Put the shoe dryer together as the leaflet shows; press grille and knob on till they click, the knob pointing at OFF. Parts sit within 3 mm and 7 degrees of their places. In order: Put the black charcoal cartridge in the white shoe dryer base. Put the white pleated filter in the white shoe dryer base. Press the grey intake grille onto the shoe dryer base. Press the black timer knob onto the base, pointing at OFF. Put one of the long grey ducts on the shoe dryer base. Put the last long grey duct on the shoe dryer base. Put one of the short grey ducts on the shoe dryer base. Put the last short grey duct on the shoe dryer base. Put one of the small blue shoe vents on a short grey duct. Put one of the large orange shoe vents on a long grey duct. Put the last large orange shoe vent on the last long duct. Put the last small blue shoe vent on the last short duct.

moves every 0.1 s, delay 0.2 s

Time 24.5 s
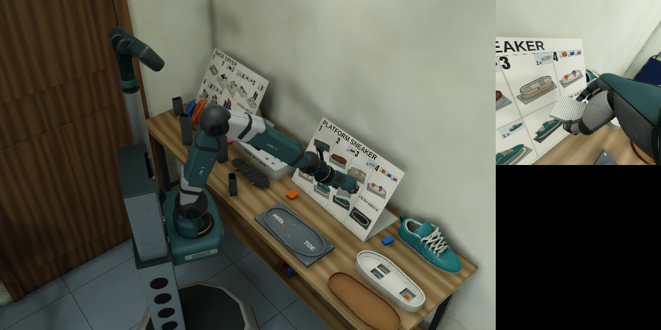C541 R577797568517589543593499464030t515515624i515576625m506545563e468702539

R458506557499484501500
R459508557499484500500
R459509558499484500500
R459510559500483500500
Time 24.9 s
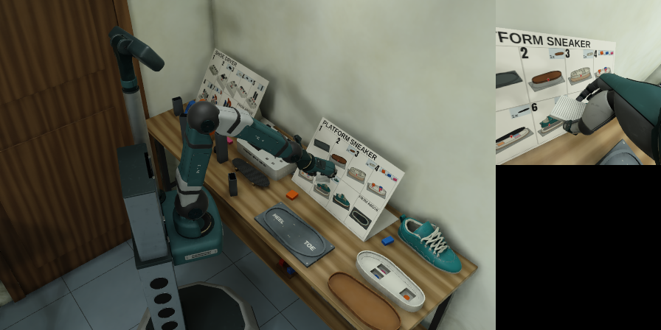C541 R560799589507590544599499485030t515515624i515576625m506545563e462700542

R459511559499483501500
R460512559499483501500
R460512559500483500500
R459513558500483500500
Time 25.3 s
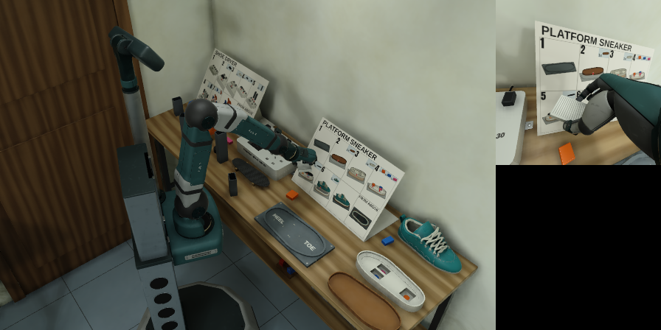C541 R544803611497590543600500508030t515515624i515576625m506545563e461700546

R459514558500483500500
R460515559500484500500
R460515559500484500500
R460515558500485500500
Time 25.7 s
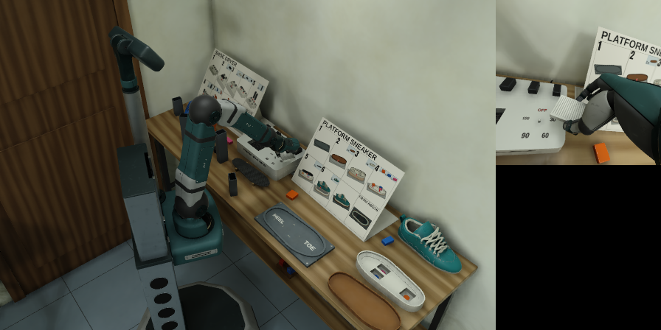C541 R528809633488591540595500530030t515515624i515576625m506545563e464702554

R460514557500485500500
R460514555500486500500
R462514551500487500500
R469514540500490500500
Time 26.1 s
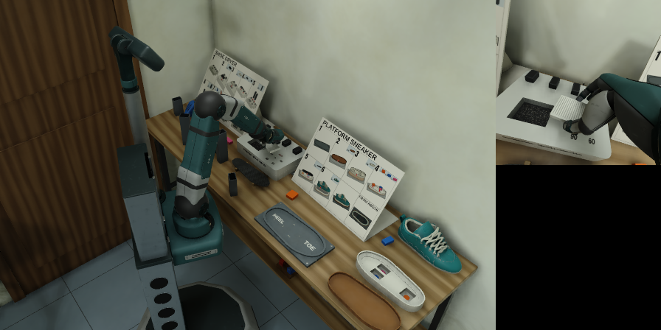C541 R513815655480591535587501549030t515515624i515576625m506545563e466707566

R478513528501493500500
R488508515
hold
hold
